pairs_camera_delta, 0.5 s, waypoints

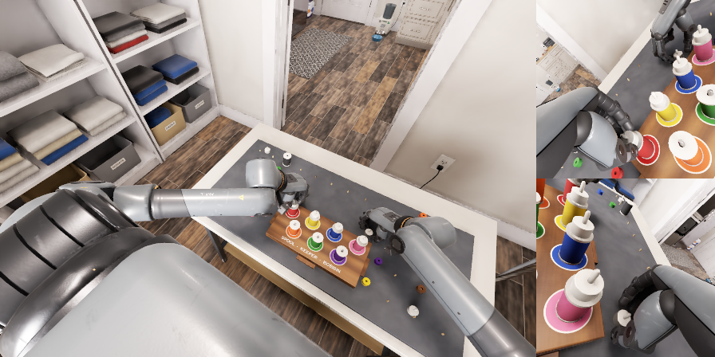R 329 173 739, -1 61 79, -32 -75 58, 30, tips 17 24 123, 26 71 125, 6 71 125, -13 40 67. L 82 74 725, 1 61 79, -83 44 -33, 16, tips 16 -31 124, 25 -64 124, 6 -63 125, -14 -43 57. Camera 723, 0 -61 -80

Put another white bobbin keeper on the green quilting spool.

R: position x=+1 y=+0 z=+0 rotation rx=+0.1 ry=+0.2 rz=+0.0 grip=-8 thumb thumb_x=+0 thumb_y=+4 thumb_z=+0 index index_x=+0 index_y=-5 index_z=+0 middle middle_x=+0 middle_y=-6 middle_z=+0 ring ring_x=+0 ring_y=+0 ring_z=+1 | L: position x=+0 y=+0 z=+0 rotation rx=+0.0 ry=-0.6 rz=-0.8 grip=-15 thumb thumb_x=+0 thumb_y=-3 thumb_z=+0 index index_x=+0 index_y=+1 index_z=+0 middle middle_x=+0 middle_y=+1 middle_z=+0 ring ring_x=+0 ring_y=+0 ring_z=+0
